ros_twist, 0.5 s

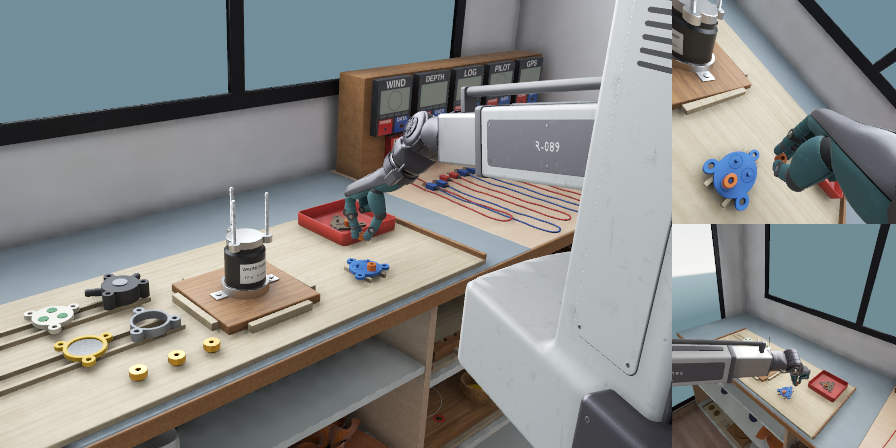R 698 87 71, 1 -1 -100, 80 59 0, 7, tips 15 39 121, 23 59 122, 6 63 123, -8 28 66, -17 31 57. Base. Camera -399 533 572, 87 -31 -38, -32 -95 3

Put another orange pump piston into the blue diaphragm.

twist: {linear: {x: -0.055, y: 0.002, z: -0.032}, angular: {x: 0.00, y: 0.01, z: 0.17}}
gripper: {position: 0.000}
thumb: {thumb_x: 0.000, thumb_y: 0.000, thumb_z: 0.000}
index: {index_x: 0.000, index_y: 0.000, index_z: 0.000}
middle: {middle_x: 0.000, middle_y: 0.000, middle_z: 0.000}
ring: {ring_x: 0.000, ring_y: 0.001, ring_z: -0.003}
little: {little_x: 0.000, little_y: 0.000, little_z: 0.000}
cmd_vel: {linear: {x: 0.000, y: 0.000}, angular: {z: 0.000}}
